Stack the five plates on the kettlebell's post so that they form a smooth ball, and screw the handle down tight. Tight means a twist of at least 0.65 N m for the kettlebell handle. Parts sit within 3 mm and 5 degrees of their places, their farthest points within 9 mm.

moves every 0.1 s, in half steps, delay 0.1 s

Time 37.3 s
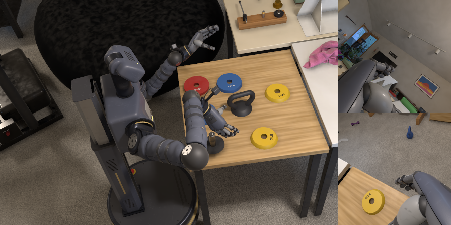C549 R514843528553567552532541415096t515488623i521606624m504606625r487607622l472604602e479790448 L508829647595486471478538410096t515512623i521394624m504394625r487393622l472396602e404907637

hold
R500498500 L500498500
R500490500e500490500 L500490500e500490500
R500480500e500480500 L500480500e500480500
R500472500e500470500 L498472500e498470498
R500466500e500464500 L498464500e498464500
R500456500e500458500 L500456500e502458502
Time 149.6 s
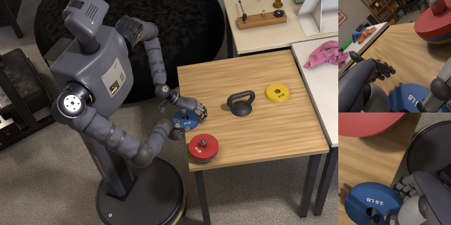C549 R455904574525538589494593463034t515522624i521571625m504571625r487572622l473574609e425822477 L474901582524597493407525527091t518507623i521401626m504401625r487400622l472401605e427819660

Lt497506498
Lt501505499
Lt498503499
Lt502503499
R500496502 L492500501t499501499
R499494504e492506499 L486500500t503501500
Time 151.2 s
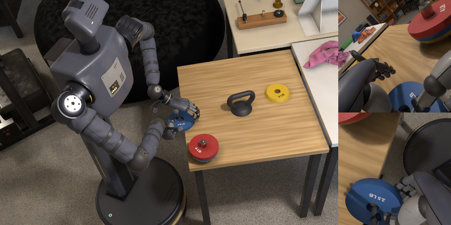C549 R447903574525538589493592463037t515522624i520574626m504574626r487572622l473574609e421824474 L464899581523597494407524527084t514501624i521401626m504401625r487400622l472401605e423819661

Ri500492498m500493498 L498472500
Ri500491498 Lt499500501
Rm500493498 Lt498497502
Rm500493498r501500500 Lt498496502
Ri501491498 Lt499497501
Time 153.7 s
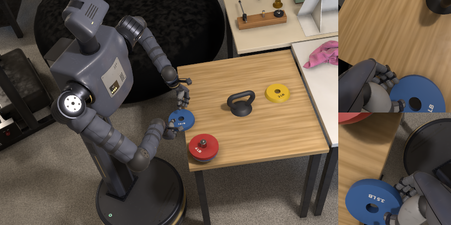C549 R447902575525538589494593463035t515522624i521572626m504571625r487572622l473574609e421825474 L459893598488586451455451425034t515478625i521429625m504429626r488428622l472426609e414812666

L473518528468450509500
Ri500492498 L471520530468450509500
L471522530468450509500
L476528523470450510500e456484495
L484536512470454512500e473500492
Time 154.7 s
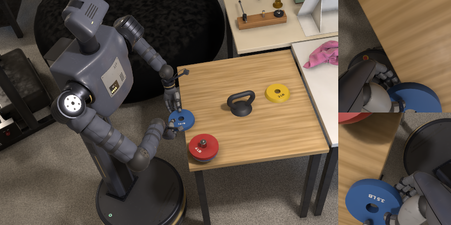C549 R447902575525538589494593463035t515522624i521572625m504571625r487572622l473574609e421824474 L454905599522556420519417447034t515478625i521429625m504428626r488429622l472426609e396810664

L499482492
R490496498 L492482499500500502500
R482496497m501496499 L484490500
R476498496i500492498 L478494497m500501499
R474498496 L476496498r500502499
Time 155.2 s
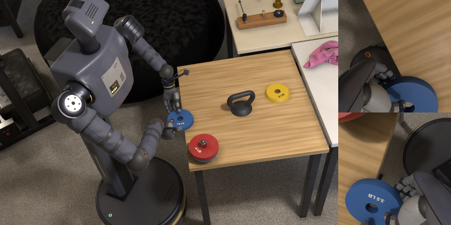C549 R445902575525538589494593463033t515522624i521571625m504570625r487572622l473574609e420825473 L452903598521556420521418448035t515478625i521428625m504428626r487426622l472426609e396810664

R480504497 L482498499i500502500r500503499
R490510498
R498516498m500498500 Lr500504499
R500518498i500495499m500499500 L500496500i500503500
R511512496494498499500m500502500 Lm500503500r500506498
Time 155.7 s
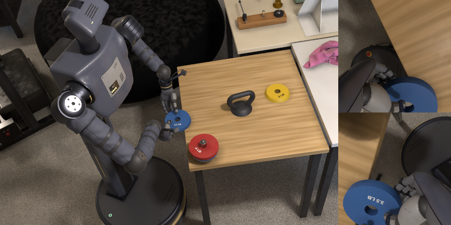C549 R442905575525537589494593463030t515522624i521566624m504568624r487572622l473574609e417827473 L449903597521556420521417448036t515478625i521427626m504427625r487425622l472426609e393809664

R525504494486494500500i500502501m500503501 Lm500503499
R548498491478488499500i500506501e554462531 Li499503499m500504499r500508498
R562494489472484498500i500506501e576438546
R552488492476486498500i500505501m500501500e568436543 Lr501509498
R529480494486492500500e543454523
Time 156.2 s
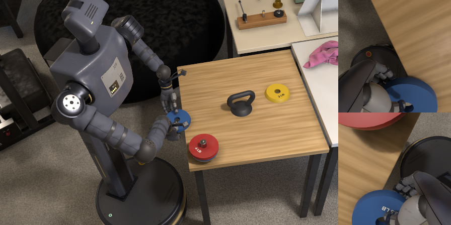C549 R453905572517552584500585448033t515522624i521570625m504571625r487572622l473574609e428819480 L449903597521556420521417448034t515478625i520430625m504428625r487425622l472426609e393809664

R507476497494496499500e518478503 L496492499503500492500m500503499r501510498
R498474498498500498500e504492490 L490482498505500481500r501510497
R498470500501500496500i500497499e498496486 L490474498506500477500i500502500m500503499
R498468500i500494499r501499500e498496486 L494470499505500481500
R500476498i500492498m500497499e500496490 L498476500504500488500r500504499
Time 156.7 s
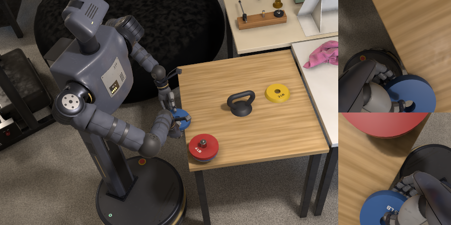C549 R455900572516555582502583444039t515522624i521578626m504573626r487572622l473574609e433813481 L449900597528555422510417445035t515478625i520426626m504429625r488432620l472426609e386808661

Ri500490498 Li501506499r500502500
Ri500489498m500496499
Ri500489498 L498498502i501507499m500501500r500501500
Ri500489499 Lr500501500
Li500507499r500500501
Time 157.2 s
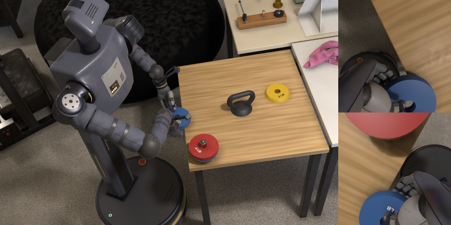C549 R455898572516555582502583444036t515522624i521574625m504572625r488572622l473574609e433812480 L449898597530555422507417445035t515478625i522427626m504429625r488431621l472426609e382807660

Ri500490499m500497499
R498496500i500490498r499500500 Li499507499
Rm500497499r499499499 Lr499501500
Li499507498
R498494498m500497499 L500494498i500507498
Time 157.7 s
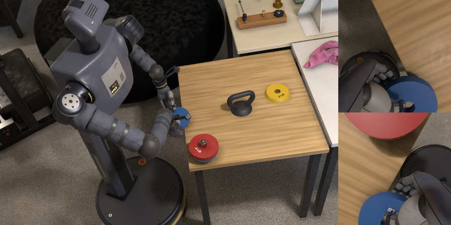C549 R455898572516555582502583444034t515522624i522571625m504571625r487573622l473574609e433812480 L449898597530555422507417444035t515478625i521428626m504429625r487428622l472426609e382807660

R501490492498502500500 L503488492500502500500i500507498m501501499r500502499
R505480483498506500500i499492498e495502479 L511480483500504500500
R511468471500508500500e490500462 L518468473500508500500i500507499r501502499
R516456460500510500500r501498500e493488452 L528456462500512498500r501502499
R522442447500514498500e498470445 L536442449500514498500
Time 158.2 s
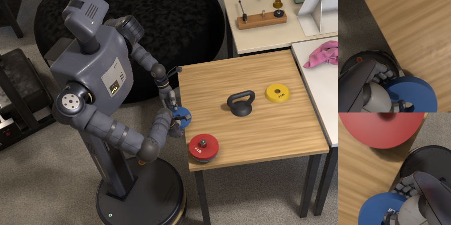C549 R457893568520555581499583444034t515522624i521570625m504571625r487573621l473574609e432812475 L452893593527555421505417445035t515478625i521429625m505428625r487428622l472426609e384808661

R524436439500518500500 L543434442500516500500m500502500
R526430435500520500500i500493499m500498500 L548430437500518500500e576532506
R527432433500520500500i500494499 L549432433500520500500m499502500r500503499
R529438428500522500500m500499500 L554438427500524500500
R532450422500524500500i499494499 L559450422500526500500
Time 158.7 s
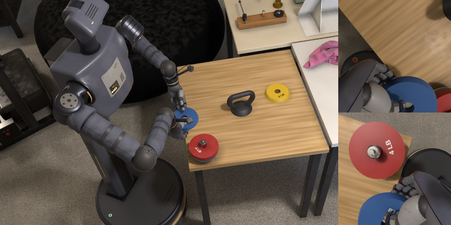C549 R464877550533555576490583445034t515522624i521571625m504571625r488572622l473574609e431803460 L464877576514555417496417445034t515478625i521429625m504429625r487428621l472426609e400816661

R533466418500528500500e488454450 L564466417500528500500
R533482416500530500500e487458455 L566480413500530500500
R533492418500530500500e480474460 L568490413500530500500
R530498426498528500500r500497499 L563496419500528500500r501503500
R524500439498524498500 L551498431500524498500
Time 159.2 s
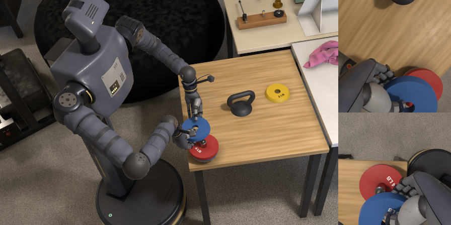C549 R474871528552555565476583449034t515522624i520571626m504571626r488572622l473574609e427793446 L480872554491555417482417448034t515478625i521429625m504429625r487428621l472426609e430830648

R515502454500518500500i500494499 L537498447500518498500
R509500471500512500500m501498499 L523498467500512498500
R504496484 L513496484r500502500
R501496496498502500500 L505494495500502500500m501500499
R498496500 L500494500r500501500
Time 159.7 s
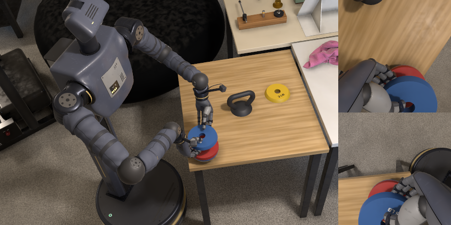C549 R479872519560555558470583452034t515522624i521571626m504571625r488572621l473574609e423792442 L488872543481555419475417450034t515478625i521429625m504429625r488429622l472426609e443835635

R496496499500502500500i500494498 Lm501500500r500501499
Lm500501500
Rm500498499
hold
R498498500500500502500m499499499r500498500 L498500502r499502500
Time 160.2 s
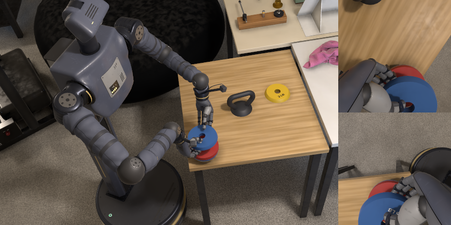C549 R478872519560555558470583453034t515522624i521571625m505571625r488572621l473574609e423793442 L488872543480555418475417450034t515478625i521429625m504428625r488428621l472426609e443835635

R500506500501500506500 L500508502501500504500
R500514498501500506500 L500516500503500507500
R498520498501500504500i500495499 L500520500m499501500r500502499
R496524499m500499500 L498522502502500502500
R496522501 L498522502
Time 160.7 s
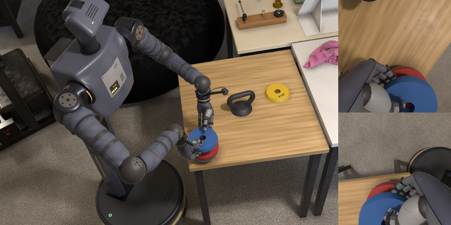C549 R479877519558556559467582454034t515522624i521571625m504571625r487572622l472574609e423794443 L488877543479555419478417450034t515478625i521429625m504428625r487428622l472426609e444835633

R496518499 L498520502
R496516499 L498516502
R496512499m501498500 L497512504r501502500
R495506495r500497499 L499504506m501501500
R493500491 L500500510
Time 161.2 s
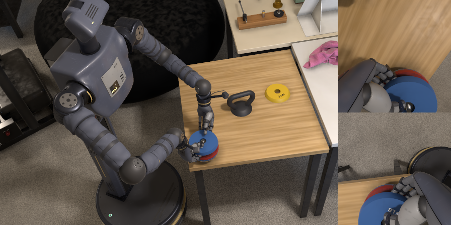C549 R479882519558556559467582454035t515522624i521572625m504572625r487572622l472574609e423797444 L488882543478554419478416450034t515478625i521429625m503429625r487428622l472426609e442836633

R492500489i500494500m500498500 L502498514
R490500488 L503500517i499507499
R490502488 L504500515
R492502489 L502502512
R491504491i500496499 L502504512r500499500
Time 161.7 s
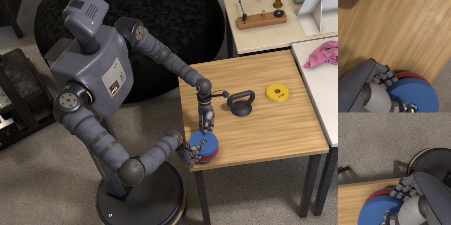C549 R477883516558556558467582454033t515522624i521569626m504571626r487572621l473574609e421797443 L489883546478554419478416450035t515478625i520428626m504429626r488430621l472426609e442836634

R491506493i500500499 L502506514
R493508493i500504500m500496498r500501500 L500504514
R490506486i500505500r500502501 L501504516i500502499
R485498477 L505498523i501495501
R488494476m500501500 L505494523i501494501
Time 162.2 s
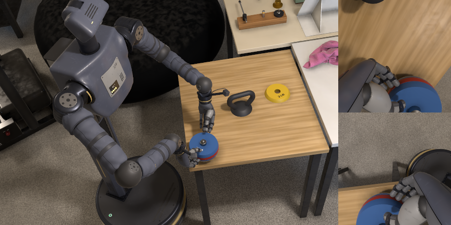C549 R475885513558557558467582454033t515522624i521570625m504570625r487571621l473574609e419798441 L489885550479555419478417449031t515478625i520436624m504429625r488428622l472426609e441835636

R494496485 L502496514i501494501m500499500
Rm500502501
hold
hold
R500498500 L500498500
hold
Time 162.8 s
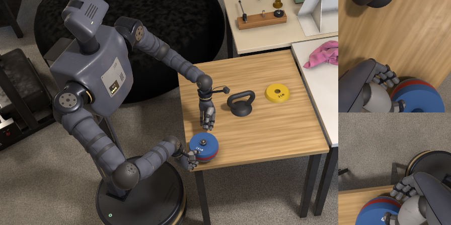C549 R474884510558557558467582454034t515522624i521571625m504571625r487572622l473574609e417796439 L490884552479555419478417449034t515478625i521429625m504428625r488428622l472426609e441833639

Re501504496 Le507506507
R500498500e501508494 L500498500e509514509
Re499512492 Le507520507
Re499512492 Le507524505
Re501514492 Le509528505
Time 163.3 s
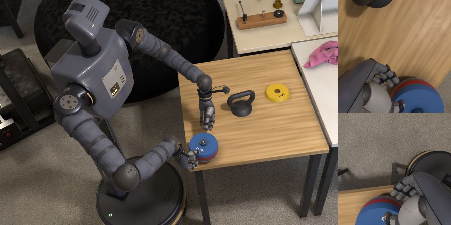C549 R474884510558557558467582454034t515522624i521571625m504571625r487572622l473574609e417798438 L490884552479555419478417449034t515478625i521429625m504428625r488428622l472426609e442836640

Re502514490 Le509532505
Re502516490 Le511534506
Re500518490 Le511534506
Re499516492 Le512534504
Re501516492 Le512534504
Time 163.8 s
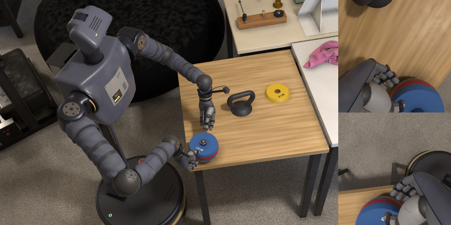C549 R474884510558557558467582453034t515522624i521571625m504571625r487572622l473574609e417802435 L490884552479555419478417449034t515478625i521429625m504428625r488428622l472426609e445844641

Re501516492 Le512532502
Re499516494 Le512530502
R500500500e499514494 L500500500e510526502
Re501512496 Le508522501
R500500500e500508498 Le506518501
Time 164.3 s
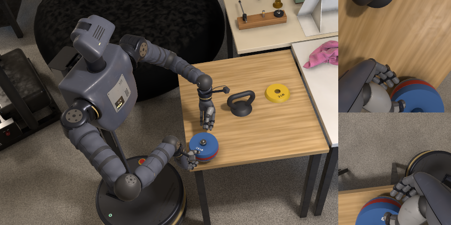C549 R474884510558557558467582454034t515522624i521571625m504571625r487572622l473574609e417806433 L490884552479555419478417449034t515478625i521429625m504428625r488428622l472426609e448853642

Re500506498 L500502500
L500502500
hold
hold
hold
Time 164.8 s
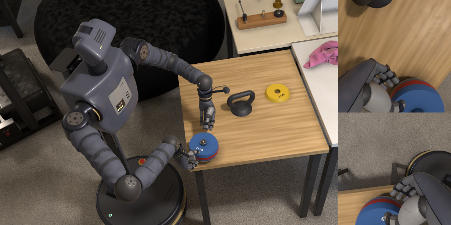C549 R474884510558557558467582454034t515522624i521571625m504571625r487572622l473574609e417807433 L490884552479555419478417449034t515478625i521429625m504428625r488428622l472426609e449856642

R498492498 L501490504t500504500i500496500m500496500r500496500l500496500
R496480497500498500500 L507476509502502498500t500512500i500488500m500488500r500487500l500488500
R492464501502494500500 L528466516508508489500t500520500i500480500m500480500r500480500l501484499
R488452510504490499500 L555464525518516478500t500524499i500476500m500478500r500479500l501482497
R486444524507482497500 L585476529527524468500m500483500r500484500l501488497
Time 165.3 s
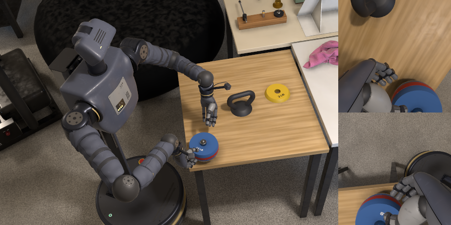C549 R473878511556556561468583453034t515522624i521571625m504571625r487572622l473574609e416805431 L494879555479559422471420447064t515492625i521413626m504413626r488413622l472413609e452854642

R484444540509478497500 L603492530535530459500r500491500l500492497
R481456558510476498500 L611498529537532455500l499495498
R476472573513474496500 L611500529537530455500
R473498583511476496500 L611502531537530455500
R471520585509480497500 L610502533538530453500
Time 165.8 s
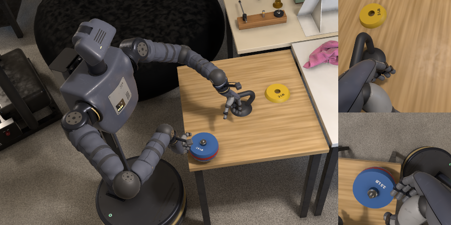C549 R467867526544548576480587456034t515522624i521571625m504571625r487572622l473574609e418800432 L522878564489587451432458441090t515506624i521401626m504401626r488401622l472401605e467844640

R471536585509484497500 L610502537536530453500
R473546583506488499500 L607504541535530455500
R471552581504490499500 L604506548535530457500
R472552579504490499500 L601506556533528459500e505478517
R474554577504490499500 L595508565530526462500e501478522
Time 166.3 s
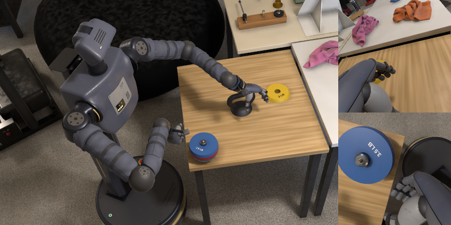C549 R459878548534543584488590459034t515522624i521571625m504571625r487572622l473574609e428812444 L553879577517597482410508458090t515506624i521401626m504401626r488401622l472400605e472838640

R474554577504492499500 L590508575528524464500e494482523
R472556577504492499500 L580510583523522467500e490484525
R472556575504492499500 L573510590520518473500e490486523
R479554570504492499500 L568512596520516475500e493488519
R489552561502494498500 L565514593518516476500
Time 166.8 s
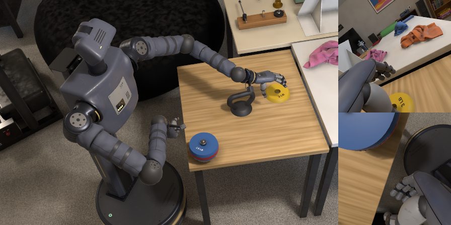C549 R452893569528539588492592462034t515522624i521571625m504571625r487572622l473574609e433829461 L576880599543590498411542482090t515506624i521401626m504401626r488401622l472400605e472833646

R501550549502494498500 L558522582515514480500
R509544534 L547530562510510485500
R513534518e493522521 L529534535505506493500
R513520506e489520508 L512530514
R508510501e491512503 L504516501500500498500
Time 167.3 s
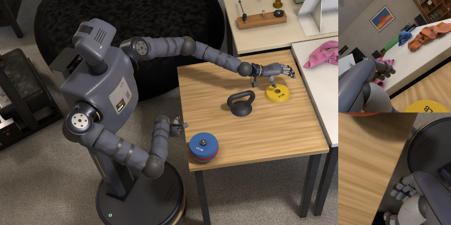C549 R453904580525538589494593463034t515522624i521571625m504571625r487572622l473574609e433838473 L589887616554584503416554495090t515506624i521401626m504401626r488401622l472400605e472835644

Re498504500 L500506498
hold
hold
L502504502500496502500
L504510503499490506500
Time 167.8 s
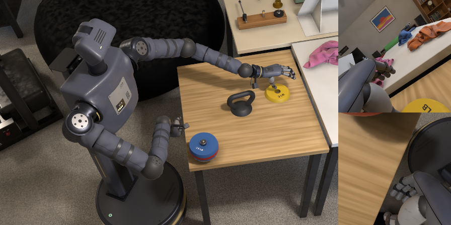C549 R454905580525538589494593463034t515522624i521571625m504571625r487572622l473574609e432839473 L590888616554584503416554495090t515506624i521401626m504401626r488401622l472400605e472837642

L509520505498482510500
L513528508498476514500
L513532506498478514500
L511532506498482512500
L504528511499488506500
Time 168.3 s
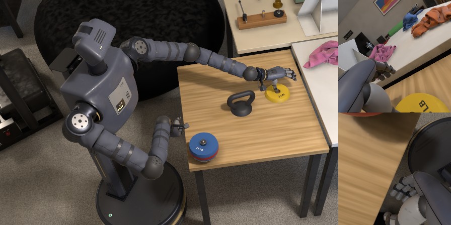C549 R454905579525538589494593463034t515522624i521571625m504571625r487572622l473574609e432839473 L592895618544589510413545479090t515506624i521401626m504401626r488401622l472400605e476838635

L495520517502492502500
L487510528502494500500
L482502536500494500500
L471502554500492500500t496502500
L459502569502490500500t491504500e471488556
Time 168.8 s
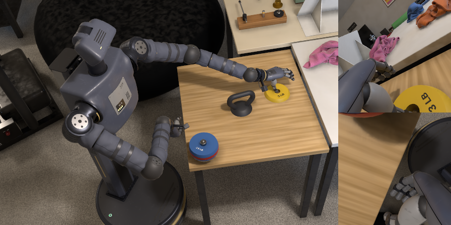C549 R454905579525537589494593463034t515522624i521571625m504571625r487572622l473574609e432839473 L590898623542590512414544472087t524502625i521401626m504401626r488401622l472400605e477839633

L437502567502490500500t487505499
L421502553502492500500t485505498
L414502531502494500500t484507497
L421502516t484510497
L441504505502500502500t486513496
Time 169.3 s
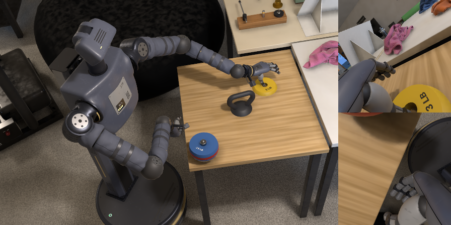C549 R454905580525538589494593463034t515522624i521571625m504571625r487572622l473574609e432839473 L573898636541590516418544465082t517498626i521401626m504401626r488401622l472400605e466836649

L459504502t489513496
L478502501t492513495
Lt494513495
Lt496513495
Lt497513496
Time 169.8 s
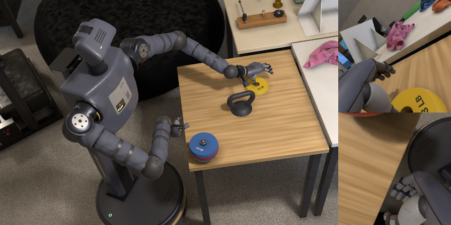C549 R454905579525538589494593463034t515522624i521571625m504571625r487572622l473574609e432839473 L567898636541590517418544465088t510503624i521401626m504401626r488401622l472400605e461833655

Lt499512496
Lt500511497
Lt501509497
Lt501507498
L496504497t502505499
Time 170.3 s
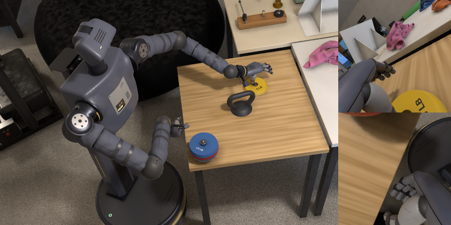C549 R454905580525538589494593463034t515522624i521571625m504571625r487572622l473574609e432839473 L566898636541590517417544465095t511510622i521401626m504401626r488401622l472400605e461833655

Re498496500 Lt502503499e502494498
Re496492501 Lt502502500e503490494
R500502500e493488503 Lt503501500e502490490
Re493486505 L498502498t502500500e500492488
Re491484507 Lt503499500e499490484
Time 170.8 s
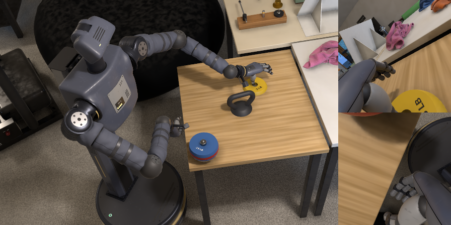C549 R454905579525538589494593463034t515522624i521571625m504571625r487572622l473574609e431838474 L566899636540590517417544465095t513511623i521401626m504401626r488401622l472400605e462831654

Re491480509 Lt503498500e499488480
Re491478509 L500502500t502498501e499486478
Re490478511 Lt502497501e502486476
Re490476511 Lt501496501e502486476
Re490476513 Lt501496501e502486474
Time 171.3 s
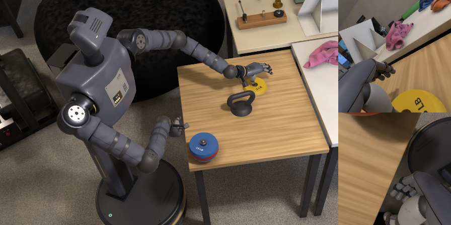C549 R454905580525537589494593463034t515522624i521571625m504571625r487572622l473574609e428832476 L566899636540590516417543465092t516508624i521401626m504401626r488401622l472400605e462828650

Re488476512 Le502484472
Re490476513 L500500500t500499501e502484472
Re492478513 Le502484474
Re492480511 Lt499500500e504486476
Re495484509 Le503488480
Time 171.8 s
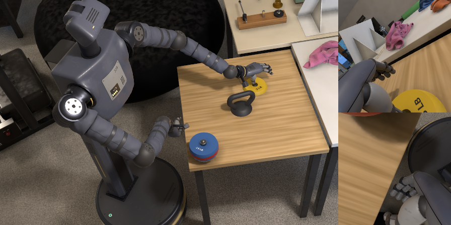C549 R454905580525537589494593463034t515522624i521571625m504571625r487572622l473574609e426826480 L566899636540590516417544465089t516505625i521401626m504401626r488401622l472400605e462823643

R500498498e497488506 Le502492486
Re497492504 L500498500
Lt499501500
hold
hold
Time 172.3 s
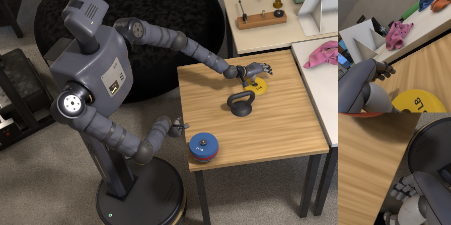C549 R454905579525538589494593463034t515522624i521571625m504571625r487572622l473574609e425823481 L566899636540590516417544465090t515505625i521401626m504401626r488401622l472400605e463821639

hold
hold
R500498500 L490500500
R502496500e492504497 L476498500502498500500
Re493506495 L454498497
L434500494500498500500
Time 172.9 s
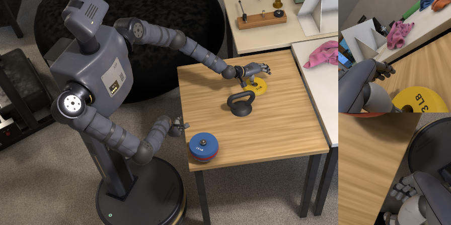C549 R454904580525538589494593463034t515522624i521571625m504571625r487572622l473574609e424824481 L563898636540590518417544465085t516501626i521401626m504401626r488401622l472400605e461821641

L416504493500496502500t498510498
L406504490499498504500t496515497
R498498500 L405506487497500508500t495518496
L407510486494500513500t494521495
L410510478494504515500t494522494
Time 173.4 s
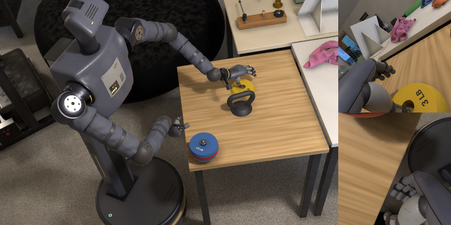C549 R454904579525538589494593463034t515522624i521571625m504571625r487572622l473574609e424824481 L543898634538591517417542462079t518494627i521401626m504401626r488401622l472400605e451818653

L412512468496510516500t494523494e481474531
L415512459496514516500t495524493e486474526
L417512451496518516500t496524493
L420510441496524514500t498522493
L421510435496528514500t501520493
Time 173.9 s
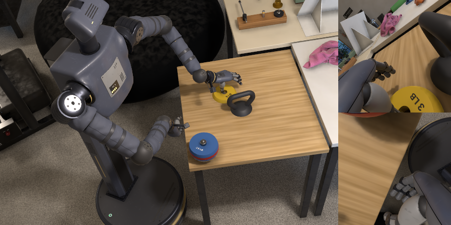C549 R454904580525538589494593463034t515522624i521571625m504571625r487572622l473574609e424824481 L522900625528595510409530470090t511506624i521401626m504401626r488401622l472400605e446811661

L424508431496536510500t503516494
L426504430497542506500t505513495
L424502429497544504500t506511496e495488509
L424502428499542504500t508509497e495492507
L423502425500538502500t508507498e492504501
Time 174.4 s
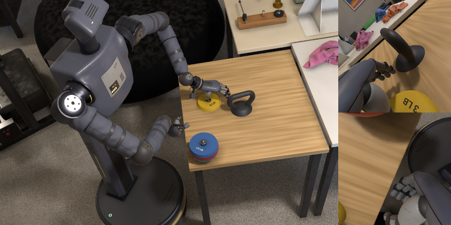C549 R454904580525538589494593463034t515522624i521571625m504571625r487572622l473574609e424824481 L504901608525597500403525504096t510513622i521401626m504401626r488401622l472400605e443808664

L423502423498534502500t509505499
L423502425497524504500t510504499
L425500434498514502500
L431500447498508502500t511504499
L437500462
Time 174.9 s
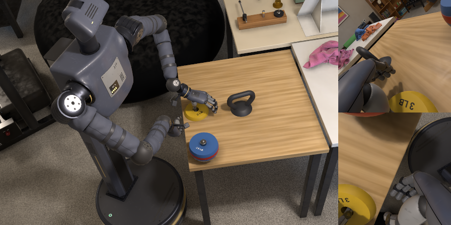C549 R454904580525538589494593463034t515522624i521571625m504571625r487572622l473574609e424824481 L486901591524597495407525526095t511510622i521401626m504401626r488401622l472400605e439811663

L445500477t507505498
L452500486t506505498
L460500494t502504498
L466500497t503505498
Lt500506498
